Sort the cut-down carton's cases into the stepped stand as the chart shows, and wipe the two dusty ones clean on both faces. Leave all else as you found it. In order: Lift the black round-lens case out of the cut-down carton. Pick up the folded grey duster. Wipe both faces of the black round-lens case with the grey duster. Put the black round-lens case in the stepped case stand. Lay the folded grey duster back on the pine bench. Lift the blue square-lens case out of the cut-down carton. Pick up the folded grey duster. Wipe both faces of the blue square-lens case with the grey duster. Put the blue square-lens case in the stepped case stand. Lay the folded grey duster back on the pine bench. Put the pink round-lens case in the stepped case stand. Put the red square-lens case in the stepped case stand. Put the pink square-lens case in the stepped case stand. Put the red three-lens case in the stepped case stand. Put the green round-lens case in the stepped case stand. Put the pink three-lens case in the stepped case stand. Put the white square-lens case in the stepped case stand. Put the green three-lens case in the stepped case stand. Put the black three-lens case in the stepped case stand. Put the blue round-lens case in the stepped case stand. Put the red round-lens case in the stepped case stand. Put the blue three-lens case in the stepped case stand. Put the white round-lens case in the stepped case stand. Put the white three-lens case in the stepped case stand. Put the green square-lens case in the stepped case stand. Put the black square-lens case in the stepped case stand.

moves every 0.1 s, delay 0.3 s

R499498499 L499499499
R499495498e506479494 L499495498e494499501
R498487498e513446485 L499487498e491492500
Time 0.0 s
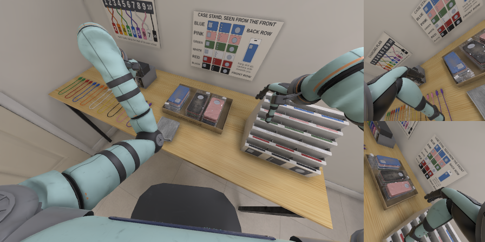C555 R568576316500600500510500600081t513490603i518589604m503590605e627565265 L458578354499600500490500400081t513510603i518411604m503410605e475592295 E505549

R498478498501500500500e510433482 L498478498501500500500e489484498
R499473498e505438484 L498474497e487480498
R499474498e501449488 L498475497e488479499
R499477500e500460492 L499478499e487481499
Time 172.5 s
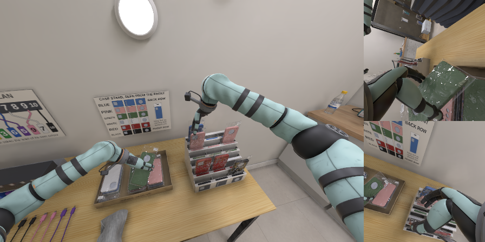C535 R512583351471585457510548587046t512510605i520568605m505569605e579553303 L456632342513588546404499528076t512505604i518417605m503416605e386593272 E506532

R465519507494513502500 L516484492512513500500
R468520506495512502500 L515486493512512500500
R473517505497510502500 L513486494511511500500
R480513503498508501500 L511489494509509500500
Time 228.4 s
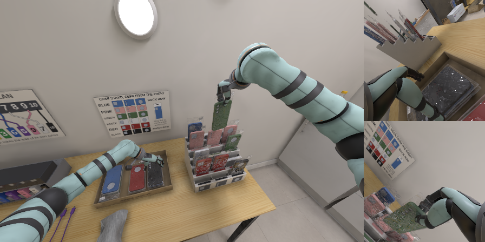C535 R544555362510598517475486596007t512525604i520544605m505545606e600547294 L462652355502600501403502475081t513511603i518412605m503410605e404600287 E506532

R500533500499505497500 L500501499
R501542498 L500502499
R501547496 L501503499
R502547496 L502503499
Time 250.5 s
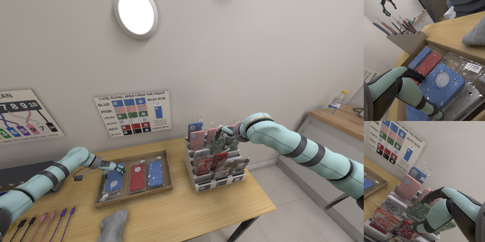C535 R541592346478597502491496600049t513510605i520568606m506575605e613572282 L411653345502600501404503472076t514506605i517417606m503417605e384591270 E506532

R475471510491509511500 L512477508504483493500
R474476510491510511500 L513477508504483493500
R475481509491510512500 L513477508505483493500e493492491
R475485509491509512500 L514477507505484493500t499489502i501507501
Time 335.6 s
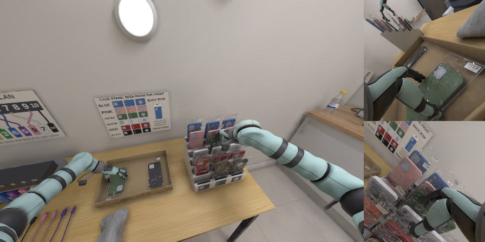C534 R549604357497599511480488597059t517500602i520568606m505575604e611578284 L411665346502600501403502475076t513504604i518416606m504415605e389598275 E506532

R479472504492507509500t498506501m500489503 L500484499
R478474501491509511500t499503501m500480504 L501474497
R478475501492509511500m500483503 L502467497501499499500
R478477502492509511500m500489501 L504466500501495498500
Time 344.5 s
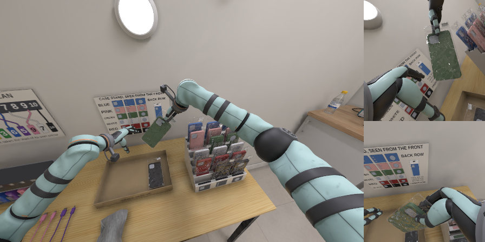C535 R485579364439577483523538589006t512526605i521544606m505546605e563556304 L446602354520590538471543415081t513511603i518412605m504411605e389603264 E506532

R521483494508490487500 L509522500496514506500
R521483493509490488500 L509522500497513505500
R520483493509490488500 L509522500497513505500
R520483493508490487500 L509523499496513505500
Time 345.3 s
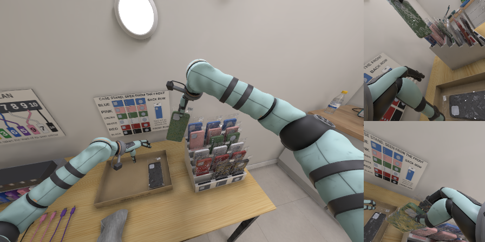C535 R504566360477597494502506600006t512526605i521544606m505546605e575546303 L453625354517596520433527431081t513511603i518412605m504411605e389600270 E506532

R521484493509490487500 L509523500496513505500
R519484493508491488500 L510523500496513505500
R518485493507492489500 L510522500497513506500
R515488494506493491500 L509522500497513506500
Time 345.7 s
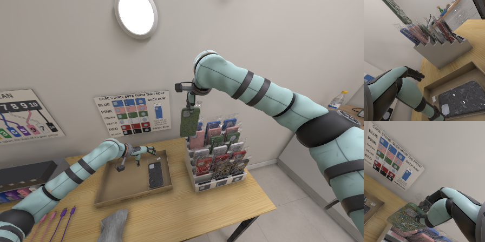C535 R514559358496600507487493599006t512526605i521544606m505546605e582542301 L457636354514598512418518445081t513511603i518412605m504411605e393600275 E506532

R510492496504495494500 L509523500497513505500
R506495497502498497500 L509521500497512505500
L507517500498510504500
L505512499498507503500
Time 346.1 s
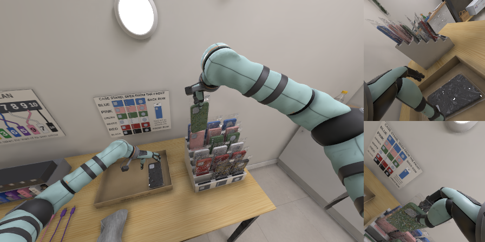C535 R520555356508598516475486596006t512526605i521544606m505546605e587540299 L460647355507600504408508463081t513511603i518412605m504411605e400602282 E506532

L504507499499505502500
L503503499500503502500
hold
hold
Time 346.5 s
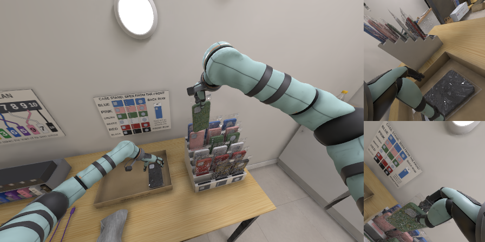C535 R520554356509598517475486596006t512526605i521544606m505546605e587540299 L463653355503600501403503474081t513511603i518412605m504411605e406603286 E506532

hold
R501501499499501500500
R500504500498503500500 L500499499
R499509501497506500500 L500501499
R499516502496508500500 L500502499
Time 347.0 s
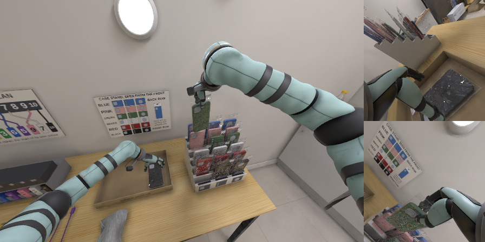C535 R520554356509598516475486596006t512526605i521544606m505546605e587540299 L463654355502600501403502475081t513511603i518412605m504411605e406603286 E506532

R500528500497507500500t504515496m500495498 L500503499
R502539498498504500500 L501504499
R503544496 L501505499
R503544496 L501505499
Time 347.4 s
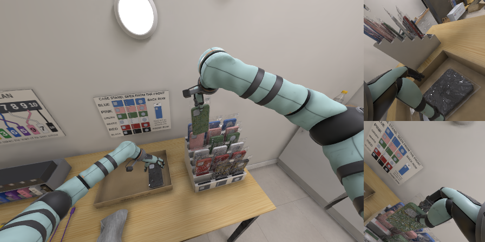C535 R520561357511599510484491598006t512526605i521544606m505546605e585542300 L462655355502600501403502475081t513511603i518412605m504411605e407603286 E506532

R502542496 L501505499500499500500
R501539498 L501506499
R500530500 L500506498
R500521502500501500500 L500505498
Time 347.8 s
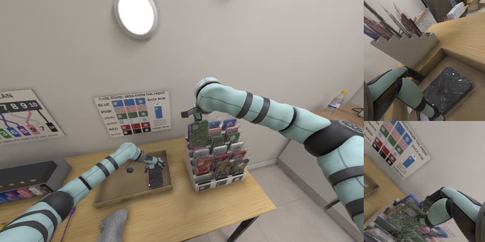C535 R521581356511599509486493599006t512526605i521544606m505546605e587553300 L462658355502600500403502475081t513511603i518412605m504411605e408605286 E506532

R500512504500504500500 L501504499
R500505504500505500500 L501504499
R499502503 L500503499
R499502502501500500500 L500502499
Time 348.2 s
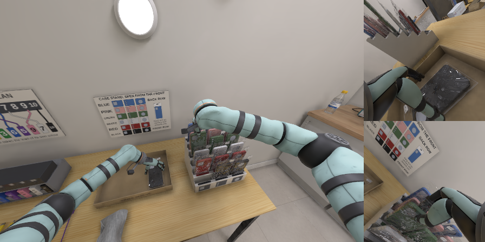C535 R520594357511599508488493599006t512526605i521544606m505546605e586560300 L463661355502600500403502474081t513511603i518412605m504411605e409606285 E506532

R497502500501498500500 L501501499
R494501498500497500500 L501501499
R495500497
R498500497500498501500 L500500499
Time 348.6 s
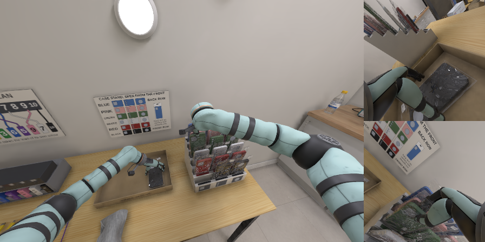C535 R520596359512599508491493599006t512526605i521544606m505546605e585561300 L463663355502600500403502474081t513511603i518412605m504411605e410607285 E506532

R505505499500498503500
R512512500499499505500 L501499499
R515517500498499507500 L502499499
R516519500498500508500 L502500499
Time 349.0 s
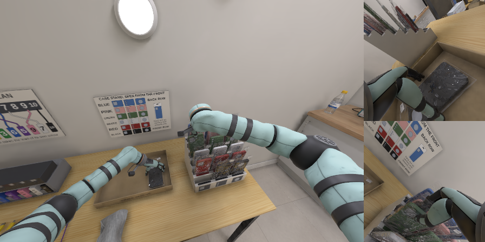C535 R518597358510599509487493599006t512526605i521544606m505546605e586562300 L462664355502600500403502474081t513511603i518412605m504411605e410607285 E506532

R511516499499500506500
R506513499499500503500
R501507500
R500501500
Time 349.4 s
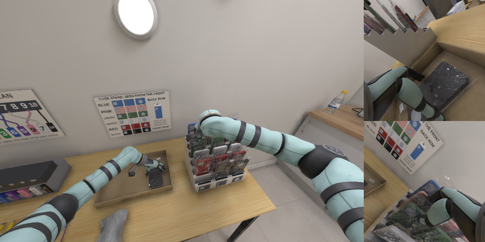C535 R523605359500600506487494599006t512526605i521544606m505546605e592569297 L463665355502600500403502474081t513511603i518412605m504411605e410607286 E506532

hold
hold
R500499499500500500500
hold
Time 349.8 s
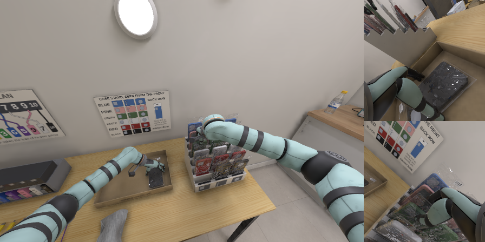C535 R524607359499600506487494599006t512526605i521544606m505546605e593570296 L463665355502600500403502474081t513511603i518412605m504411605e411607286 E506532

hold
L500498499
Rt502510498i498494498m500497499 Lt499496501i500505500m500506500
Rt500502500i500499500m500499500 Lt499491501i500510500m500511500
Rt500499500i500501500m500501500 Lt500490501i500511500m500512500
Rt500499500i500502500m500502500 Lt500495502i500499500m500499501
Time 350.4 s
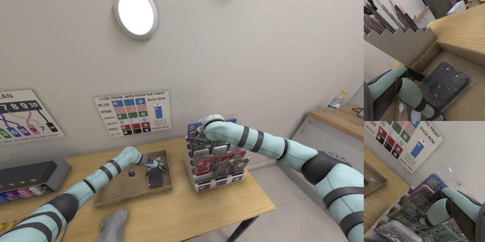C535 R524607359499600506487494599006t512526605i521544606m505546605e593570296 L463665355502600500403502474081t513511603i518412605m504411605e410607286 E506532

Rt500499499i500504500m500503499 Lt501490503i500498501m500498501
Rt501498500i500503500m500504500 Lt501488503i499501502m500500501
Rt501494499i500511500m500511500 Lt501488502i499505501m500504500
Rt501490499i500515500m500517500 Li500507502m500506500
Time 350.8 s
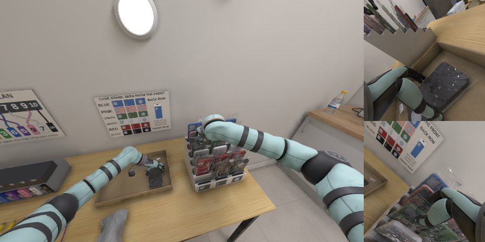C535 R524607359499600506487494599010t512523605i521546606m505546605e593570296 L462665355502600500403502474078t513506604i518415606m504416606e410607286 E506532

Rt500487499i500516499m500525499 Lt500489501
Rt500489500i499514500m500526500
Rt500486500m500529499 Li500506501m500505500
Rt499483500i499504500m500533499
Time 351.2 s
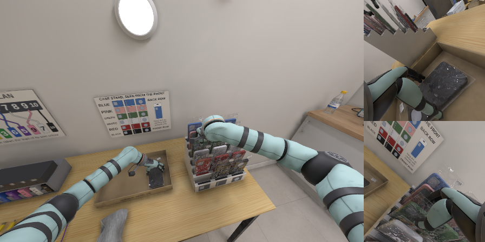C535 R524608359498600506487494599023t513520604i521560606m505550603e593571297 L462664356501600501403502474076t513505605i518416606m504416605e410607287 E506532

Rt499480499m500536498
Rt499476500m500539498
Rt499472500
Rt499468499m500539498
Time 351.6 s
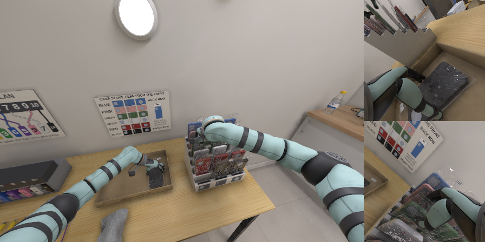C534 R524608359498600506488494599024t513524603i520568606m505552602e593571297 L463665356502600501403502474076t513505604i518416606m504416605e411607287 E506532

Rt500466497m501539497
Rt500464496
Rt500462495m501539497
Rt501462494m501540497
Rt500464494i501502499
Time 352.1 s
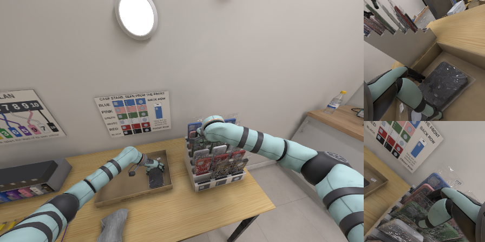C534 R524608359498600506488494599026t514522605i520568606m505553603e593571297 L463665356502600501403502474076t513505604i518416606m504416605e411607287 E506532

R500496506t501466494
Rt502468495
R500495506t501469496
R500493506t502471497i500505500
R499491506t501473497i500506500
R499487506t501474497i500506500
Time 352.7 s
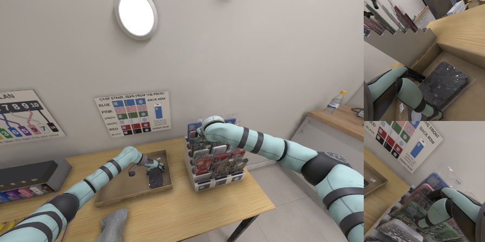C534 R524608359498600507488493599024t515523604i520566605m505553604e593571297 L462665356502600501403502474076t513505604i518416606m504416605e410607287 E506532

R499479506i500506500
R499470506
R498465505t498475498 L499498500
R497469506t497497500 L499495501
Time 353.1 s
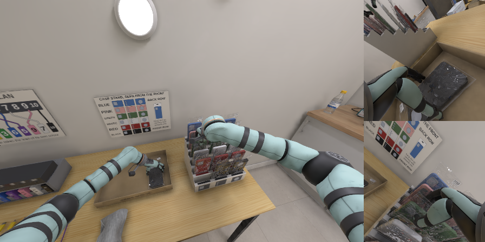C535 R524605359498600507488493599026t518522603i520568605m505553604e593569297 L462664356501600500403502474076t513505604i518416606m504416605e410607287 E506532

R496467508497500500500t496509502i500498500 L499491503
R493470507495501501500t497511503i500497500m501517497 L499486503
R488476504493504502500i500497500m502515498 L499477501
R484483500491506503500m501507501 L500470498501502500500
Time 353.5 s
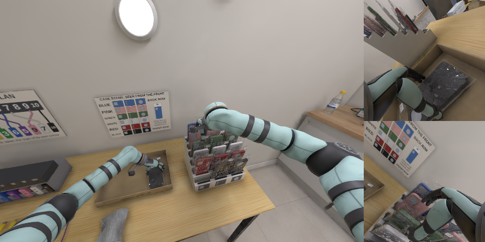C534 R524591359498600506489493599059t515502603i520572605m505575603e592561299 L462662356502600501403502474076t513505604i518416606m504416605e409606287 E506532

R483487497491507504500m500486503 L501468493505505500500
R483490496491508505500m499481503 L502470490508508500500
R484492496491508505500m499483502 L503476488510511500500
R485495498492508504500m500491501 L504482489512513500500t501489502
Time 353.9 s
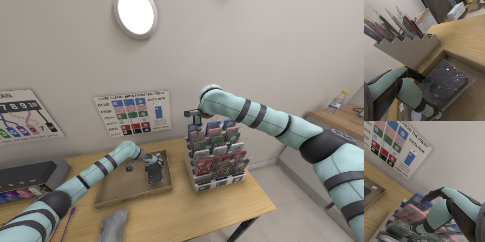C535 R518584359493600494497506600055t513510604i520569605m506586603e585554300 L463651354502600504403502477076t513505604i518416606m504416605e404602285 E506532

R485499500492508504500 L504484490512513500500
R484501500491508505500 L503484490512513501500
R484503498491508505500 L503484489512513501500
R484505498492508504500 L503484488512513500500
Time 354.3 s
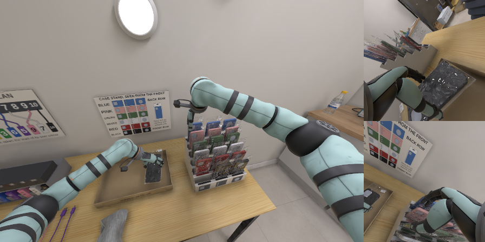C535 R510582359485597482509519598046t513510604i520569605m505569605e576550303 L464642351503598521400504496076t513505605i518416606m504416605e399601282 E506532

R484507498492508504500 L503484488512513500500
R485508498491508505500 L503484489512513501500
R485510498491508505500 L503484490512513501500
R485511498492508505500 L503484489512513500500
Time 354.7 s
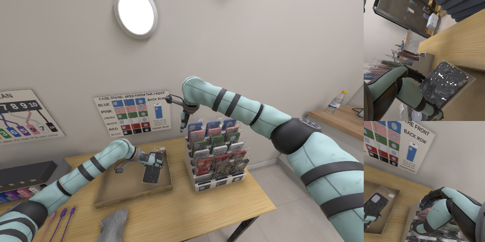C535 R503585358477593472518532593046t513510604i520569605m506569605e570550304 L465637347508593536401502514076t513505605i518416606m504416605e397601279 E506532

R485512498492508504500 L503484489513513500500
R485513498492508504500 L502485489513513501500
R485513498492508505500 L502484490512513501500
R486513498492507504500 L503485490511512501500t499490501i500506501
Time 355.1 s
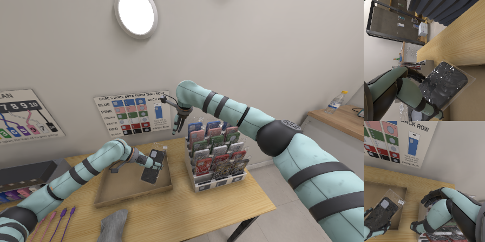C535 R494590357465586462527548584046t513510604i520569605m506569605e559552304 L466629342517583553407496536076t514505605i518416606m504416605e393600274 E506532

R489511498494506503500 L503486491511512500500
R492507498496505503500 L502488492510510500500
R495504498497503502500 L502491494506506500500
R498502498499502501500 L502494496503504500500
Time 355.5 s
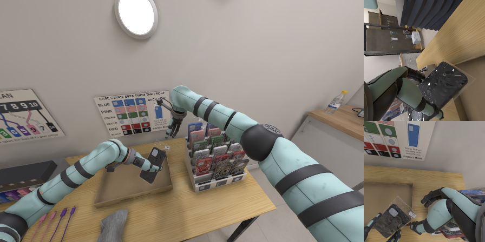C535 R487597357456578456532559574046t513510604i520569605m506569605e551555303 L467623339527573563415487552076t513505604i518417606m504416605e390599272 E506532

hold
R502499499500500500500
hold
R501498498
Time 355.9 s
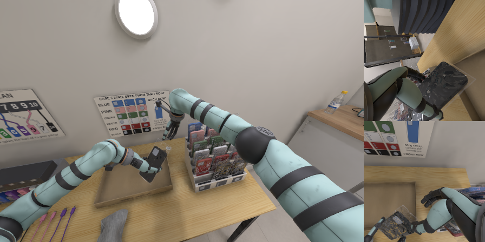C535 R486598357453576456533562571046t513510604i520569605m506569605e549556303 L468620338531569565419483556076t513505604i518417606m504416605e390599271 E506532

R500499497t500504500i500495500m500495500
R499502494500501500500
R497507491t500504500i500495500m500495500
R493513487t500504500i500495500m500495500
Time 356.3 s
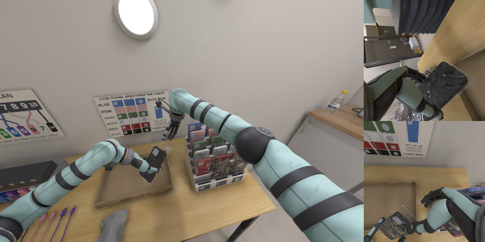C535 R485598357453576455533562571044t513511604i520568605m506568605e548556303 L468620338531569565419483556076t513505604i518417606m504416605e390599271 E506532

R489517485499500501500t500504500i500495500m500495500
R487518484t500504500i500495500m500495500
R488516486t500504500i500495500m500495500
R492511489t500504500i500495500m500495500
